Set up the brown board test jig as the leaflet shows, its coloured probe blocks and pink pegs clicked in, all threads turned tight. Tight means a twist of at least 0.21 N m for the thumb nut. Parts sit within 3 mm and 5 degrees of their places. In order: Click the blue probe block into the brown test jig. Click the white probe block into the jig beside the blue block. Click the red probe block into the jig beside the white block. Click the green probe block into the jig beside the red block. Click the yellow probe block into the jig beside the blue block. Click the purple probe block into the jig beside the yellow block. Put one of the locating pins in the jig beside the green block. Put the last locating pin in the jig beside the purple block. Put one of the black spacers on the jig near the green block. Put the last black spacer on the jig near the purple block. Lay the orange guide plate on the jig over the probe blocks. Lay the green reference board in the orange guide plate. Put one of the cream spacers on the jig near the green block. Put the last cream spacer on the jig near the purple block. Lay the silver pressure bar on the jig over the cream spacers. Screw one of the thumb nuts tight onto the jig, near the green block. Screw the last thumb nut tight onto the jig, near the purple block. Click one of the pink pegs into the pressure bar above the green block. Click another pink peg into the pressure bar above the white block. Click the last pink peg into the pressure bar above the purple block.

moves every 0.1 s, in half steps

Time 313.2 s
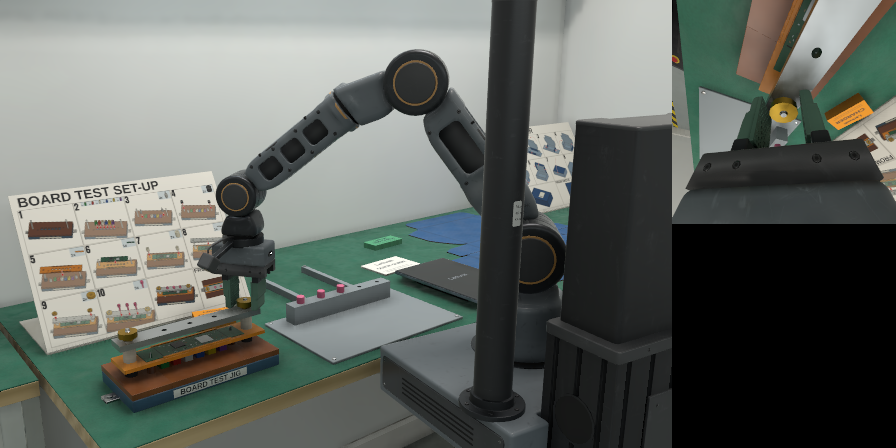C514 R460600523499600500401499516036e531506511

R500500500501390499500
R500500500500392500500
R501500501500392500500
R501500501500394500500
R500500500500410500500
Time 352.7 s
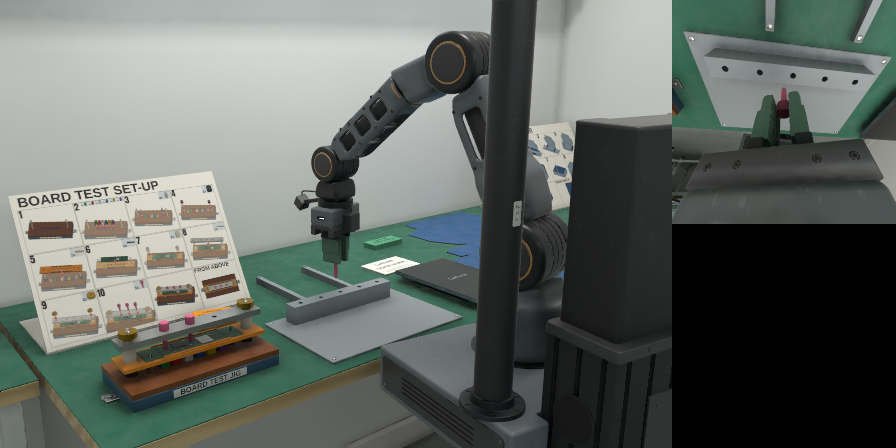C514 R498594572500600501556499583015e551499525

R447454440499478499500
R438466430499474499500
R436476428499474501500
R436482428499472501500
R435488427499472499500
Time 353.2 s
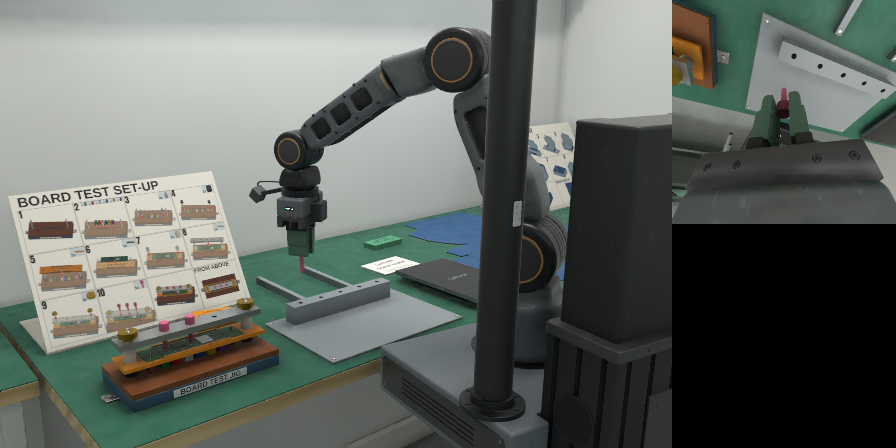C514 R481586552500600501534499594015e548498518

R435492427499472499500
R434492425499472501500
R434494425499472501500
R435496427499472501500
R434500425499472501500
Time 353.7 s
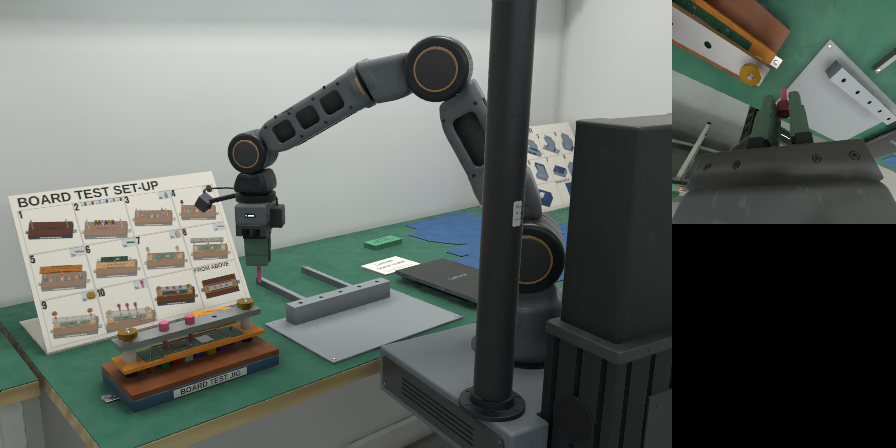C514 R463584532500600501508499600015e539501513

R435504424499474501500
R438512427500474500500
R443518436500476500500
R459524454499482501500
R475528472499490501500
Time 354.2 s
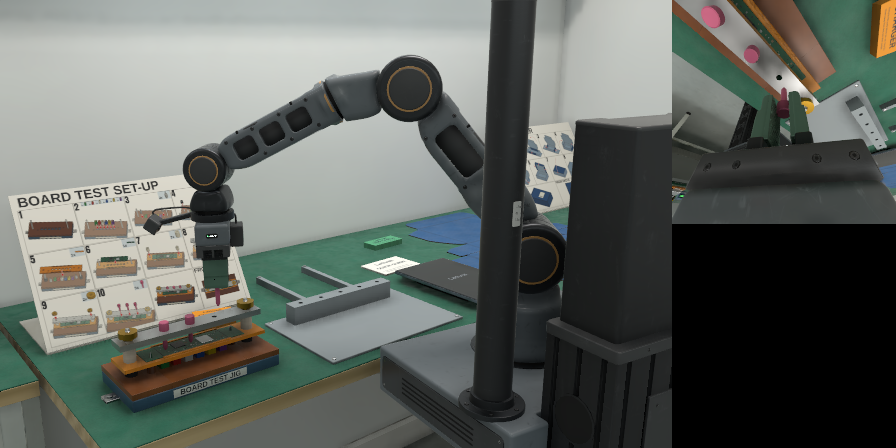C514 R449589515500600500487500599015e528507508

R489520488
R497510497501498501500
hold
hold
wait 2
R499504501
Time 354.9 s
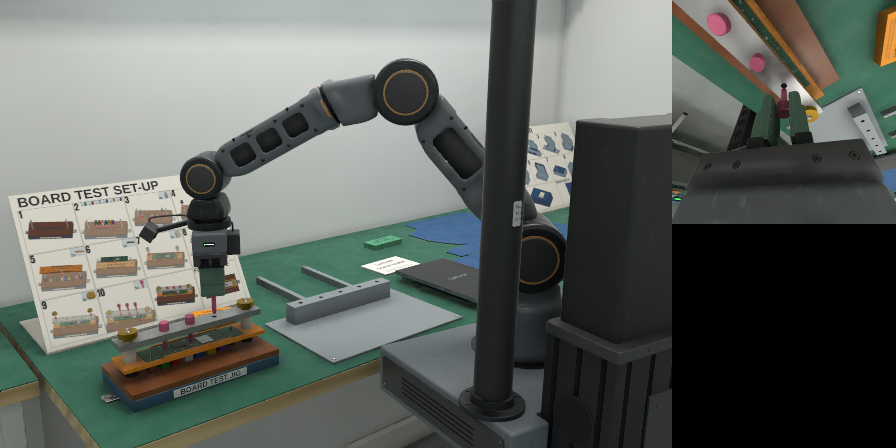C514 R448591514500600501485499599015e526509507

R499506501499500499500
R501508501
R501508501
R500510500
R500510500
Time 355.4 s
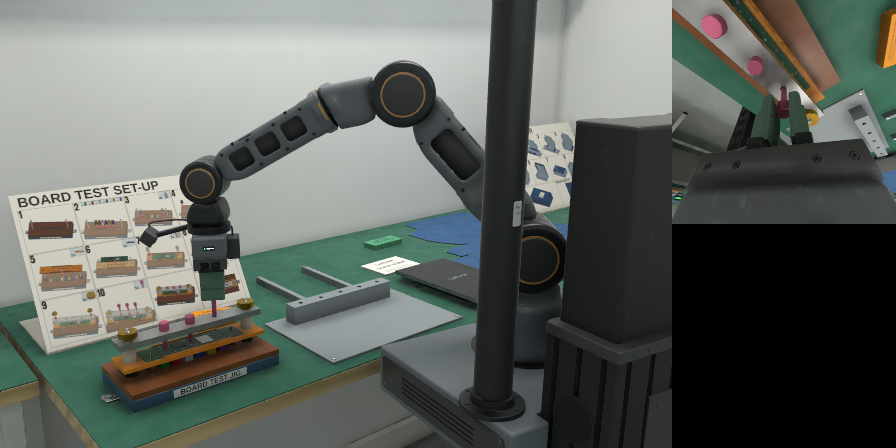C514 R448593514500600500485500599015e525510508

R500506500
hold
R500500500
hold
R500502500
R500510500
R500520500
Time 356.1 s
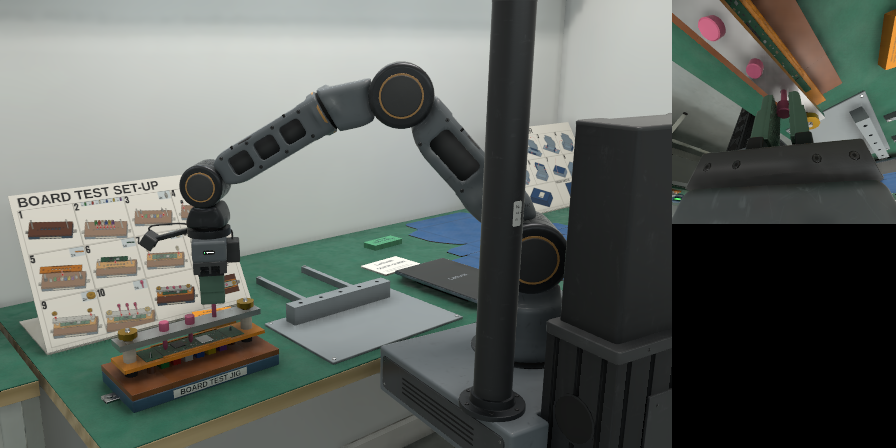C514 R448595514500600500485500599015e524510508

R500526500
R501530501
R500528500
R500532500500502500500
R500528500
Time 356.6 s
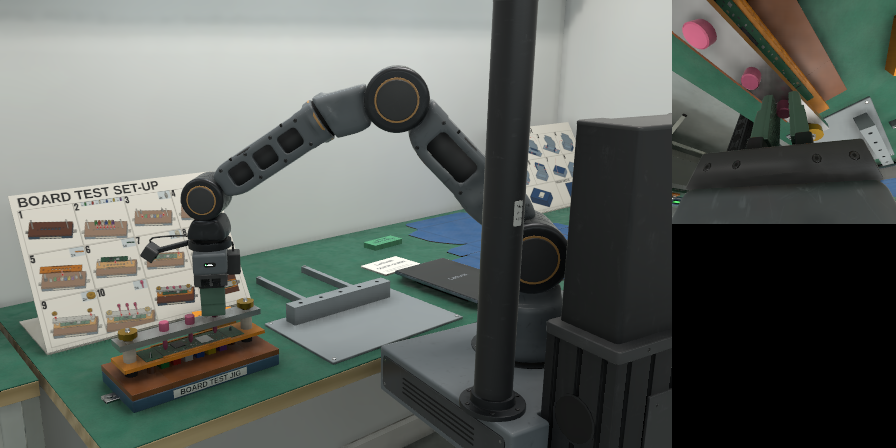C514 R448600514500600500486500599015e522512508

R500522500
hold
hold
R501508501
R501500501
R501498501
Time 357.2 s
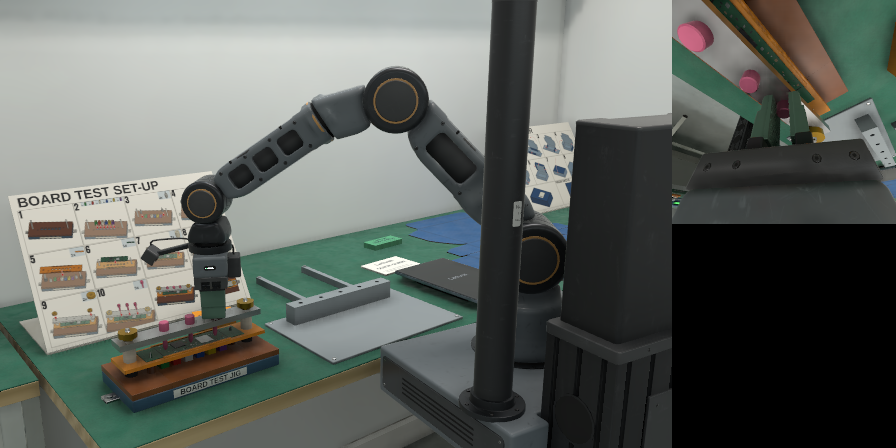C514 R448601514500600500486500599015e522512508

R500496500
R500494500
hold
hold
R500500500
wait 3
R500498500500500500510
R500496500500500500509
R501494501
hold
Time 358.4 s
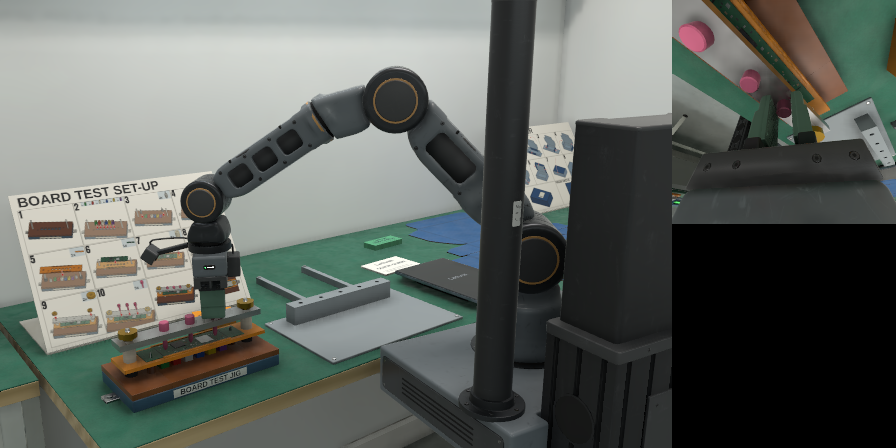C514 R448600514500600500486500599024e523512508

hold
hold
R500500500
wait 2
R500492500
R501478499
R504458499
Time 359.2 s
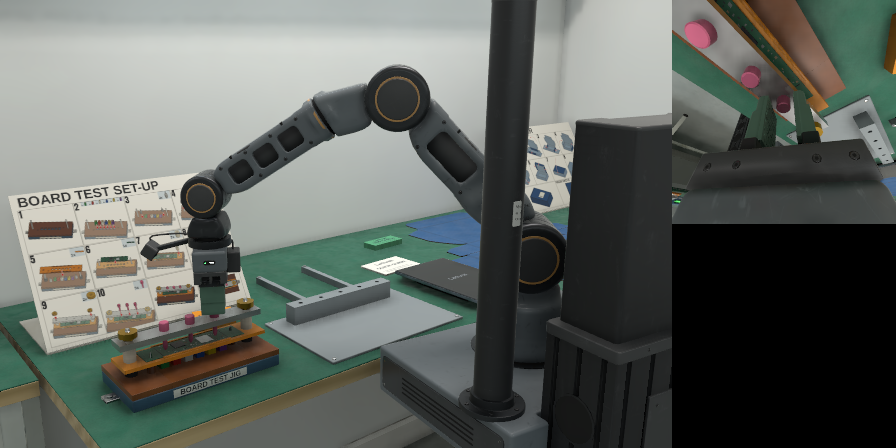C514 R448598514500600500486500599024e523511508

R511440498500500500536
R533432495
R555434489
R572446487
R580462485
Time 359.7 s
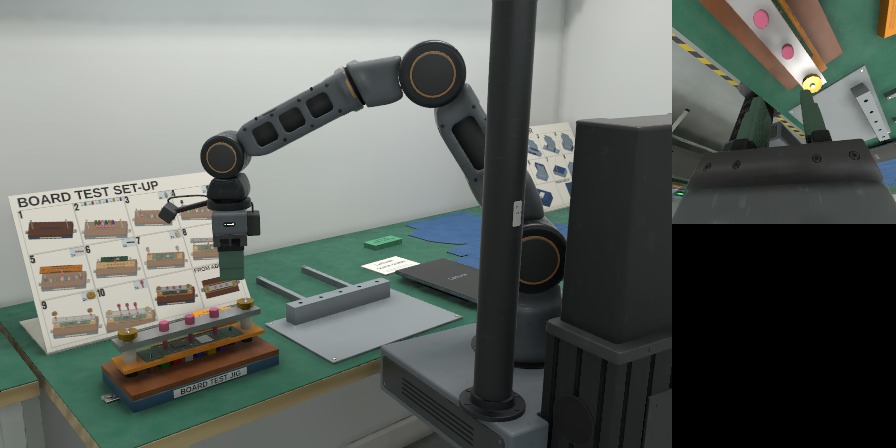C514 R459581512500600500486500599042e537501506

R585476484
R579486484
R559500488
R539512492
R519512497
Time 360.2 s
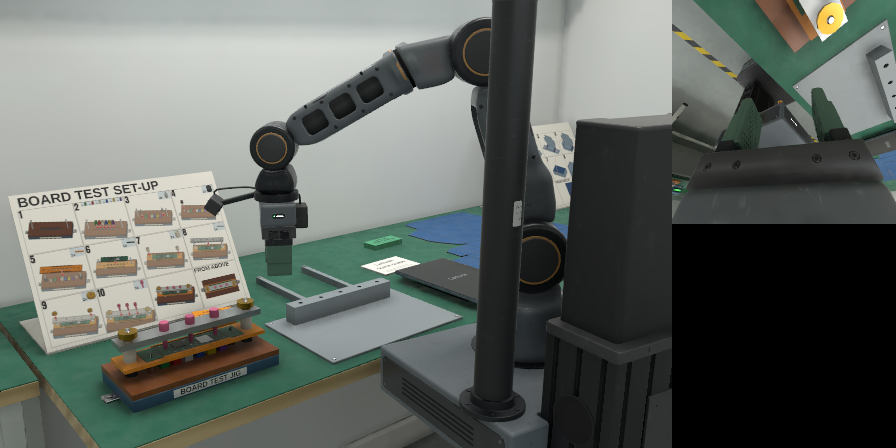C514 R477579509500600500486500599060e554495504

R507506499
hold
R500502500
hold
hold
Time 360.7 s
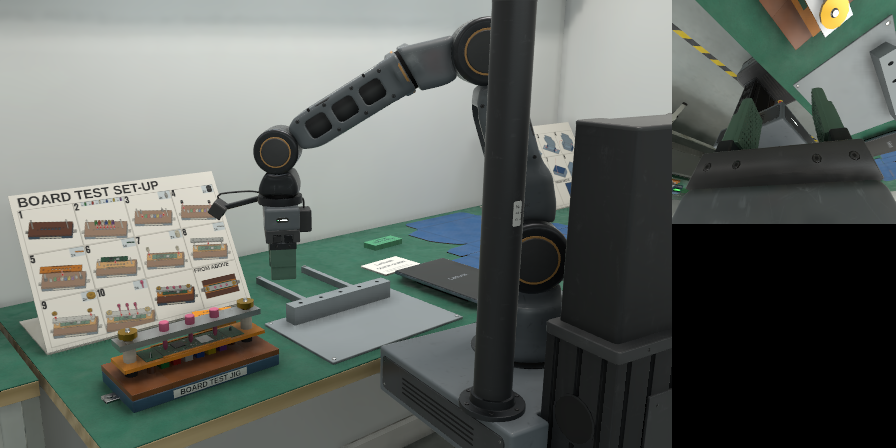C514 R478580509500600500486500599060e554495504

hold
hold
hold
hold
hold
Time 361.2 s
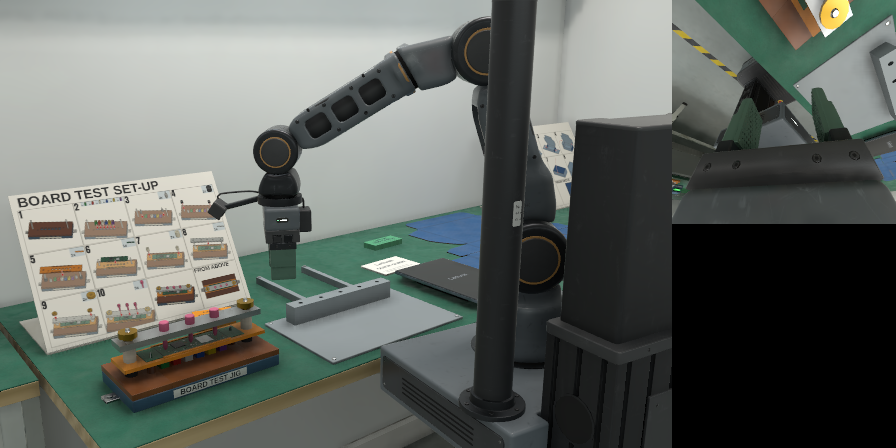C514 R478580509500600500486500599060e554495504

hold
hold
hold
hold
hold
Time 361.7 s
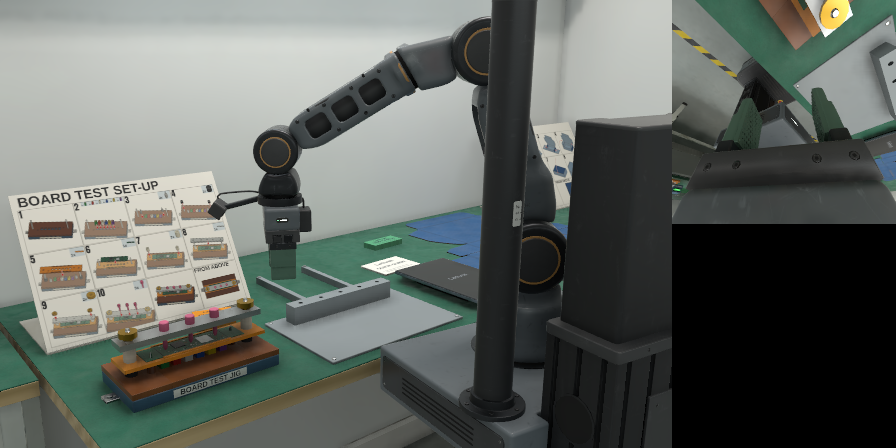C514 R478580509500600500486500599060e554495504

done
